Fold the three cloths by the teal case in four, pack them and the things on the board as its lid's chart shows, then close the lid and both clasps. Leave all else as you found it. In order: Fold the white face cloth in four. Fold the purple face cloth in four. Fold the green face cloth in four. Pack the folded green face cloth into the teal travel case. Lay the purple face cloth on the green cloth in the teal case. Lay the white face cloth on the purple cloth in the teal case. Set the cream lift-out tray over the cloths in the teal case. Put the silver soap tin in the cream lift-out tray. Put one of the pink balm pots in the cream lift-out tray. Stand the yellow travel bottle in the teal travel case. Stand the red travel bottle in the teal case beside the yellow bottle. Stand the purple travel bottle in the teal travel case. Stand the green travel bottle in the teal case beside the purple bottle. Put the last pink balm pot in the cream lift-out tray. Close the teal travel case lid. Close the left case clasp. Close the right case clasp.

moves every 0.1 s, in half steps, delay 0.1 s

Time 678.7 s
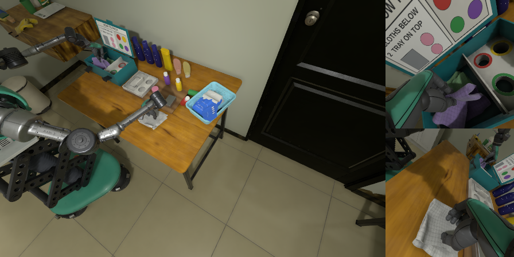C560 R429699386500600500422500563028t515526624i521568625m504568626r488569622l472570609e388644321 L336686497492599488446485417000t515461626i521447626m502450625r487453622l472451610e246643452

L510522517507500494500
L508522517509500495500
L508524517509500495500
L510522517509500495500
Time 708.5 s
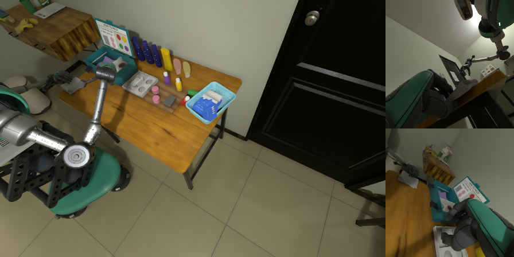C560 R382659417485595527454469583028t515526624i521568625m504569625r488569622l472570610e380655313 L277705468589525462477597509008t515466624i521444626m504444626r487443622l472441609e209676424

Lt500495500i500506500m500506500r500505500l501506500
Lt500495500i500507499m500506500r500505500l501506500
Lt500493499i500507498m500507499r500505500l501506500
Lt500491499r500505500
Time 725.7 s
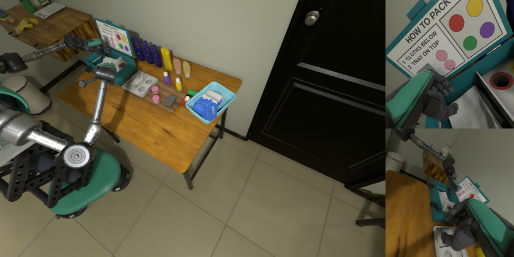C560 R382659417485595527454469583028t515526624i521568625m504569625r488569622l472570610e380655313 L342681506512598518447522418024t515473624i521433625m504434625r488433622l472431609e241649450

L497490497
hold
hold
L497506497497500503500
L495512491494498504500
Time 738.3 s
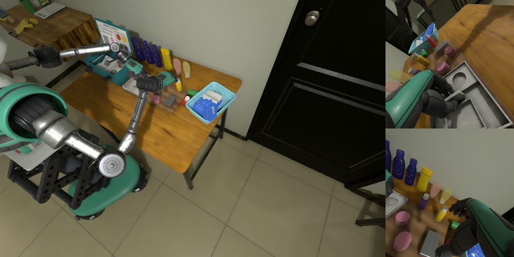C560 R453670411495596527550479584085t515496624i521597625m504597625r488597622l473594607e413658305 L404696451500600500416500554009t515466624i521441625m504442625r488439622l472437609e307636441

Lt500496500i500506500m500505500r500505500l500505500
Lt500495498i500504498m500502498r500507500l500507500
Lt501484494i499508496m500504497r500507500l500507500
Lt503474488i499512494m501506496
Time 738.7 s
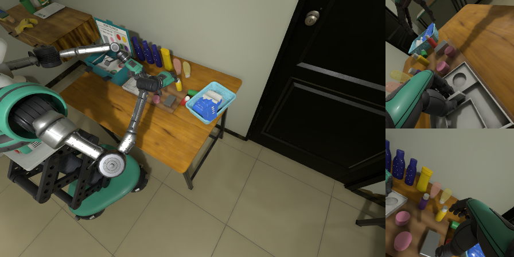C560 R453670411495596527550479584085t515496624i521597625m504597625r488597622l473594607e413658305 L404696451500600500416500554005t515465625i521445626m504445625r488446622l472445609e307636441

Lt503472487i499515494m501507497r500504498
Li499516493r501505498
Lt501475489i499517493
Lr501504498
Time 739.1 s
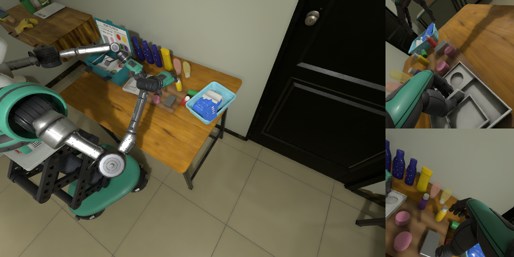C560 R453670411495596527550479584085t515496624i521597625m504597625r488597622l473594607e413658305 L404696451500600500416500554002t517462624i521444626m505446625r488449622l472448609e307636441

hold
hold
hold
hold
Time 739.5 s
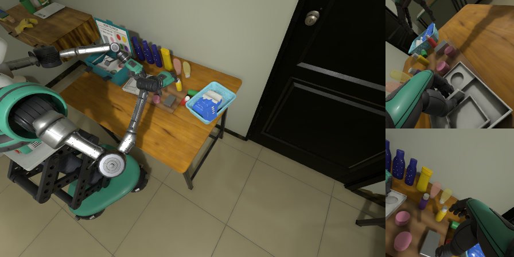C560 R453670411495596527550479584085t515496624i521597625m504597625r488597622l473594607e413658305 L404696451500600500416500553002t517462624i522445626m505446625r488449622l472448609e307636441

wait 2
L500492500
L500484500
L500476500
L498474499
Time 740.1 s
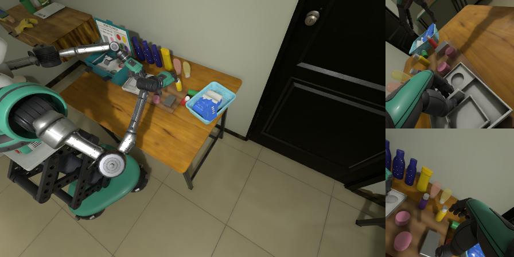C560 R453670411495596527550479584085t515496624i521597625m504597625r488597622l473594607e413658305 L404694451500600500416500554002t517462624i522444626m505446625r488449622l472448609e307635441

L497470501e493482510
L499468502e493480510
L500468500e494484508
L498472499e492488508
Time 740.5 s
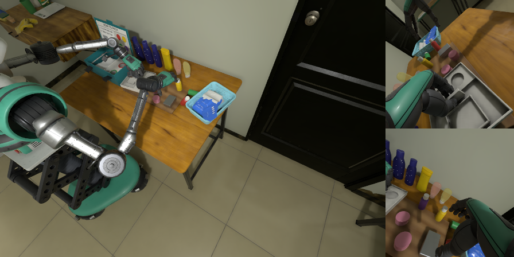C560 R453670411495596527550479584085t515496624i521597625m504597625r488597622l473594607e413658305 L404687451500600500416500554002t517462624i522444626m505446625r488449622l472448609e305632443

L497474501
L497482503
L497490501
hold
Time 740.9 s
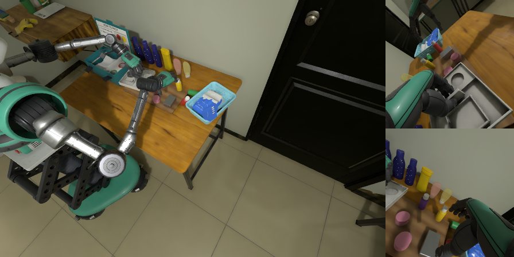C560 R453670411495596527550479584085t515496624i521597625m504597625r488597622l473594607e413658305 L403684451500600500416500554002t517462624i522444626m505446625r488449622l472448609e304630444

Lt499474488m500505497
hold
L500496500
L498482499
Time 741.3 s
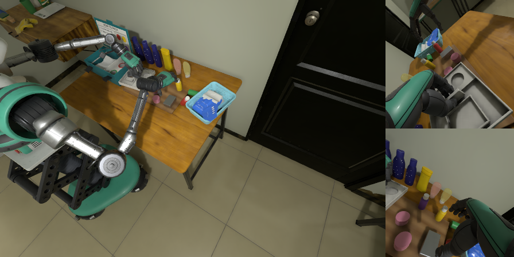C560 R453670411495596527550479584085t515496624i521597625m504597625r488597622l473594607e413658305 L403684451500600500416500554002t517462624i522444626m505446625r488448622l472448609e304630444

L497468503499502497500
L491452507499504497500
L485446511498506499500
L479454515
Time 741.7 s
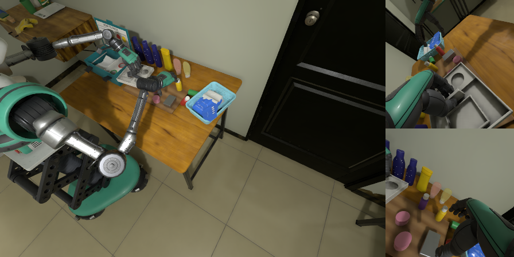C560 R453670411495596527550479584085t515496624i521597625m504597625r488597622l473594607e413658305 L402677452501600500417501555002t517462624i522444626m504446625r488448622l472448609e303628446

L473472517500504500500
L465484520500504500500
L459486524498504499500
L451490529498504499500e458496521
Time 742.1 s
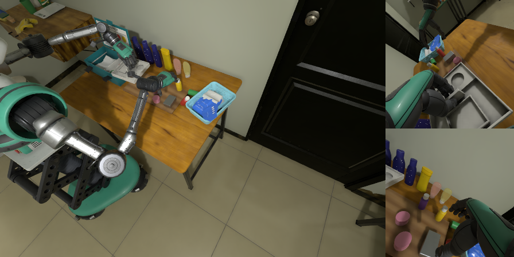C560 R453670411495596527550479584085t515496624i521597625m504597625r488597622l473594607e413658305 L396671456501600500418501558002t517462624i522444626m504446625r488448622l472448609e298626449

L445492531e454496522
L439492535500504500500e450498520
L439492535e452502516
L439496537498504499500i497518492m500505498r501505497e453502515
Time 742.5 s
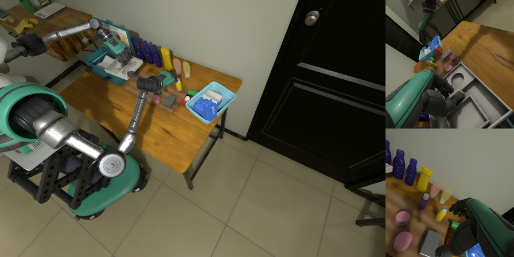C560 R453670411495596527550479584085t515496624i521597625m504597625r488597622l473594607e413658305 L384669463502600499420502560002t517462624i522444626m504446625r488448622l472448609e289625453

L439498535498504499500
L442498534498504499500
L445498533499504502500t500476489r500502499
L447498532499504502500
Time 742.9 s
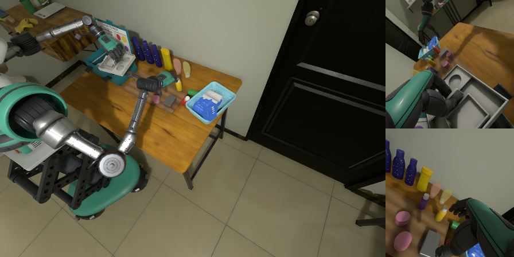C560 R453670411495596527550479584085t515496624i521597625m504597625r488597622l473594607e413658305 L372669471503600498421503562002t515462623i516444625m504446625r488451620l472448609e279626456

L449500533500504500500
L448500535
L448500535498504499500
L448500535e475494502
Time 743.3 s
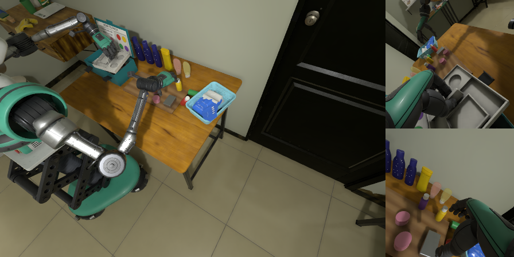C560 R453670411495596527550479584085t515496624i521597625m504597625r488597622l473594607e413658305 L362669478502600498423503564002t515462623i516444625m504446625r488450620l472448609e272627457

L450500535500504500500e475492502
L451500534500504500500e478494501
L450504535499504502500
L450502535
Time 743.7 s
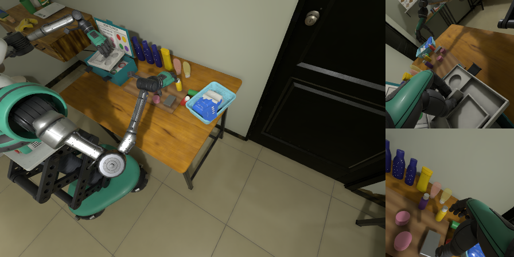C560 R453670411495596527550479584085t515496624i521597625m504597625r488597622l473594607e413658305 L351669485503600497425504566002t515462623i516444625m504446625r488450620l472448609e267626457

L452504536500502500500t499476489i503520491r500501500
L454508537
L457512536i501519492
L465512531i496514494m500505498r501506497
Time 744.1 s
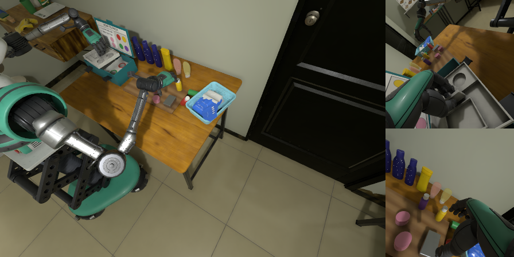C560 R453670411495596527550479584085t515496624i521597625m504597625r488597622l473594607e413658304 L341671493503600497426504567002t515464624i525447625m504446625r487446623l472448609e264626457

L475508522i494511495r501507497
L486504512
Lt501473489i497514494
Lt501474489i499517493
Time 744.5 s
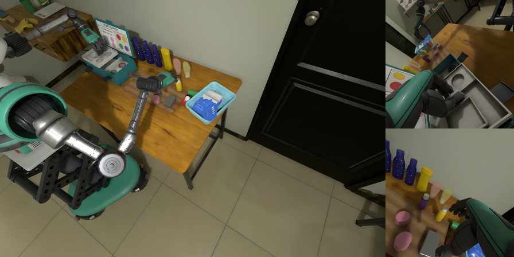C560 R453670411495596527550479584085t515496624i521597625m504597625r488597622l473594607e413658304 L337673497503600497426504567002t514462624i520444626m504446625r487448622l472448609e263627457

hold
hold
hold
L501498503497502497500t501476489i501519491
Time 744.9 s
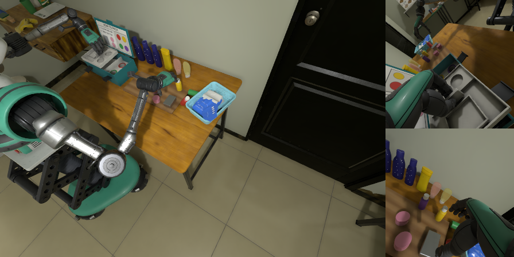C560 R453670411495596527550479584085t515496624i521597625m504597625r488597622l473594607e413658305 L337673497503600497426504567002t514462624i519444626m504446625r487449622l472448609e263627457

L502500505496504494500
L501502507496506494500
L501502507495506496500i495514494
L501500507495504496500
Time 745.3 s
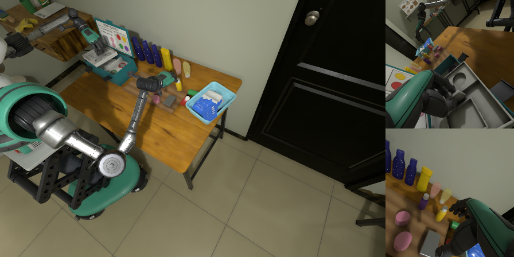C560 R453670411495596527550479584085t515496624i521597625m504597625r488597622l473594607e413658305 L337673498506600494428509569002t516464624i526446625m504446625r487448622l472448609e267627457

L502502505498504495500
Lt500474488i496516493
hold
L498498499498500499500
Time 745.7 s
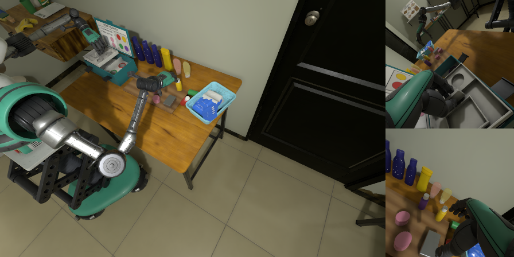C560 R453670411495596527550479584085t515496624i521597625m504597625r488597622l473594607e413658305 L338674499508599493430511570002t515462623i520444626m504446625r487449621l472448609e269627457

Lt500475489i500518492
L500498500
hold
L502500501500502500500
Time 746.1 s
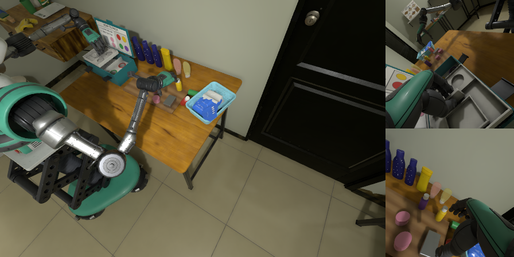C560 R453670411495596527550479584085t515496624i521597625m504597625r488597622l473594607e413658305 L338674499509599492430512570002t515462623i522444626m504446625r487449622l472448609e269627457

L502504501500504500500
L502506501498506499500
L500504500498506499500
hold
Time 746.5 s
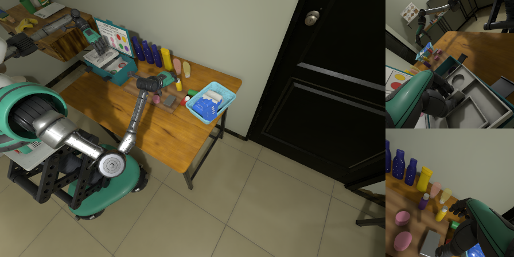C560 R453670411495596527550479584085t515496624i521597625m504597625r488597622l473594607e413658305 L338675499509599490432513572002t515463624i522444626m504446625r487448622l472448609e272627457

L500500500
hold
hold
L500500500502496501500
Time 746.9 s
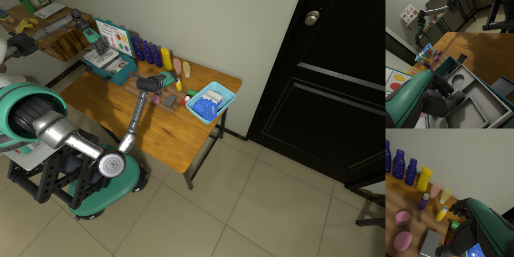C560 R453670411495596527550479584085t515496624i521597625m504597625r488597622l473594607e413658305 L338675499509599491433513573002t515463624i522445626m504446625r487448622l472448609e273627457

L498500499502494501500
L498498499502492501500
L498498499502492501500
L500498500502494501500
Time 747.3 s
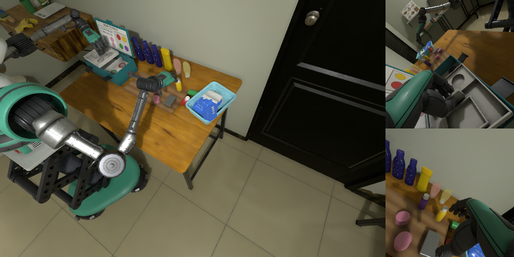C560 R453670411495596527550479584085t515496624i521597625m504597625r488597622l473594607e413658305 L338674499508599492430511570002t515463624i522445626m504446625r487448622l472448609e270627457

Lt501475490r501506497
hold
hold
L500500500
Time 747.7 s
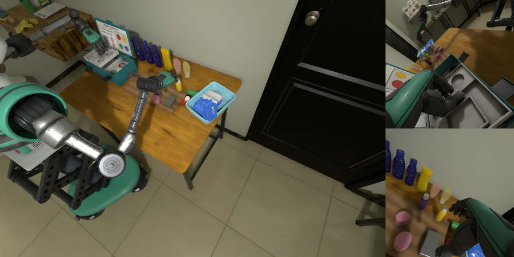C560 R453670411495596527550479584085t515496624i521597625m504597625r488597622l473594607e413658305 L338674499508599493428511569002t515463624i522445626m504446625r487449621l472448609e269628457

L500506500
L500510500
L498510499
L498510499500498500500
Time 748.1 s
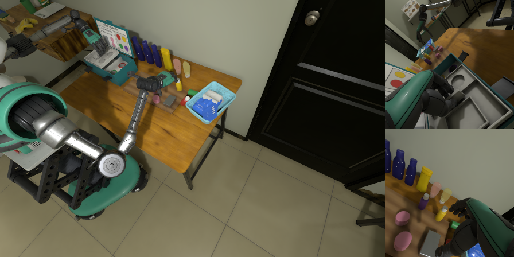C560 R453670411495596527550479584085t515496624i521597625m504597625r488597622l473594607e413658305 L338676499508599493428511569002t515463624i522445626m504446625r487449621l472448609e269628457

L500510500
L499508502
L499504502498500499500
hold
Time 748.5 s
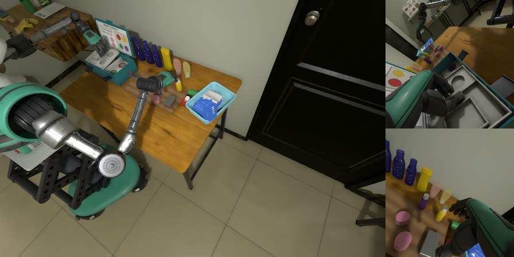C560 R453670411495596527550479584085t515496624i521597625m504597625r488597622l473594607e413658304 L338677499509599494428511568002t515463624i522445626m504446625r487449621l472448609e269629457

Lt502475488i497519491r501504498
hold
L499500497
L497500497
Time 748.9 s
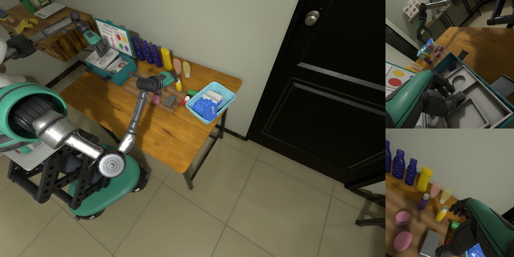C560 R453670411495596527550479584085t515496624i521597625m504597625r488597622l473594607e413658305 L338677499509599493428511568002t517463624i526445626m504447625r488449621l472448609e268629457

L498498495
L495498496t500475489i494519490r501503498
L497496497
Le497492501
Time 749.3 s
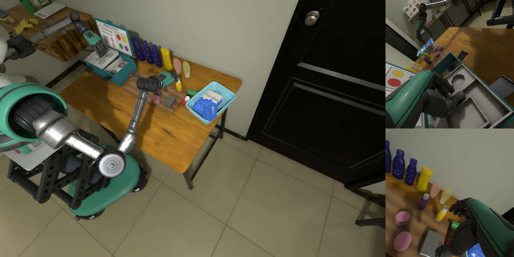C560 R453670411495596527550479584085t515496624i521597625m504597625r488597622l473594607e413658305 L337678499509599493428511568002t516463624i521445625m504447625r488449621l472448609e267630457

Lt503474489i501516493r500502499
hold
hold
L501502498
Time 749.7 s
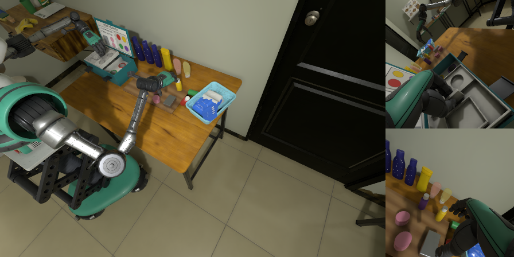C560 R453670411495596527550479584085t515496624i521597625m504597625r488597622l473594607e413658305 L337677499509599493428511568002t514463623i519445625m504446625r488448621l472448609e267629457

L501504498
L500506500
L500506500
L500506500
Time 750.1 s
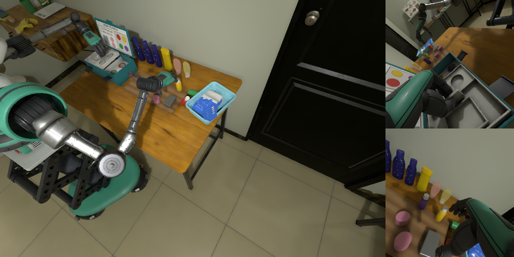C560 R453670411495596527550479584085t515496624i521597625m504597625r488597622l473594607e413658305 L338678499509599493428512568002t515462623i519445625m504446625r488448621l472448609e267629457

hold
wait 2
L498500499
L497504501
L497506501
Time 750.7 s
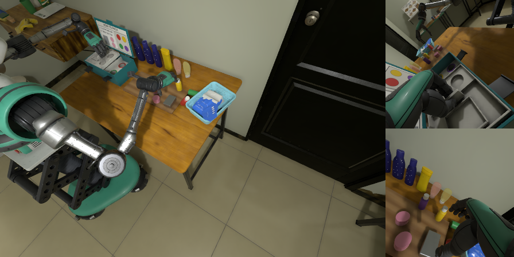C560 R453670411495596527550479584085t515496624i521597625m504597625r488597622l473594607e413658305 L338679499509599493428512568002t515462623i519445625m504446625r488448621l472448609e267629457

L497508501
L497508501
L500508500
L500508500
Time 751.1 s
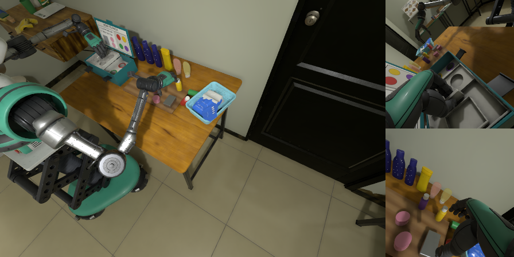C560 R453670411495596527550479584085t515496624i521597625m504597625r488597622l473594607e413658305 L337681499509599493428512568002t515462624i519445625m504446625r488448621l472448609e268630456

L500508500502500501500
L500508500
L498508499
L498508499
